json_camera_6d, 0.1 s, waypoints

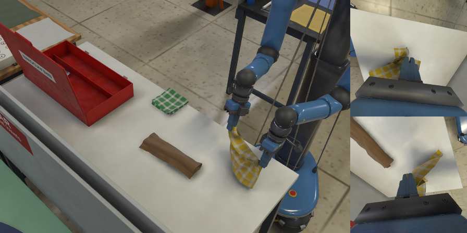R 233 45 1541, -20 88 44, 87 -4 48, 2. L 342 181 1428, -22 81 55, -66 29 -69, 3. Base. Camera 1305, 3 -69 -72
{"right": {"position": [0.233, 0.045, 1.541], "rotation": [-0.441, -0.481, 0.758, 0.875, -0.041, 0.483], "gripper": 0.002}, "left": {"position": [0.342, 0.181, 1.428], "rotation": [0.716, 0.514, -0.472, -0.662, 0.287, -0.692], "gripper": 0.003}, "base": [0.000, 0.000, 0.000]}

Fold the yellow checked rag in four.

{"right": {"position": [0.221, 0.039, 1.499], "rotation": [-0.323, -0.484, 0.813, 0.914, 0.063, 0.400], "gripper": 0.002}, "left": {"position": [0.345, 0.169, 1.390], "rotation": [0.722, 0.509, -0.469, -0.650, 0.267, -0.712], "gripper": 0.003}, "base": [0.000, 0.000, 0.000]}
